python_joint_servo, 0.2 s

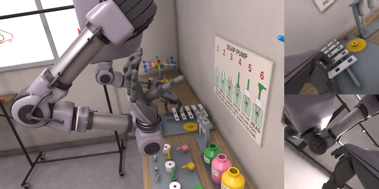R joints -60 -4 128 7 109 -10, 70 -301 593, 60 -28 75, -75 12 65, 96, tips 15 -12 123, 26 105 124, 5 106 125, -16 106 122, -40 102 103. L joints -19 14 88 29 -34 -23, 331 341 56, 0 0 -100, -97 22 0, 50, tips 15 -15 124, 23 -80 125, 5 -79 125, -11 -40 66, -27 -38 59. Torso joints 706. Base. Camera -64 -724 747, 18 88 -44, 96 -26 -14
right.servo_j([-1.046, -0.065, 2.240, 0.127, 1.908, -0.178])
right.gripper.move(0.096)
right.move_thumb(0.015, -0.012, 0.123)
right.move_index(0.026, 0.105, 0.124)
right.move_middle(0.005, 0.106, 0.125)
right.move_ring(-0.016, 0.106, 0.122)
right.move_little(-0.040, 0.102, 0.103)
left.servo_j([-0.330, 0.249, 1.537, 0.501, -0.591, -0.397])
left.gripper.move(0.050)
left.move_thumb(0.015, -0.015, 0.124)
left.move_index(0.023, -0.080, 0.125)
left.move_middle(0.005, -0.079, 0.125)
left.move_ring(-0.011, -0.040, 0.066)
left.move_little(-0.027, -0.038, 0.059)
torso.move(0.706)
base.move(0.000, 0.000, 0.000)

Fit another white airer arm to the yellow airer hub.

left.servo_j([-0.316, 0.240, 1.501, 0.513, -0.573, -0.422])
left.move_thumb(0.015, -0.014, 0.124)
left.move_little(-0.027, -0.038, 0.060)
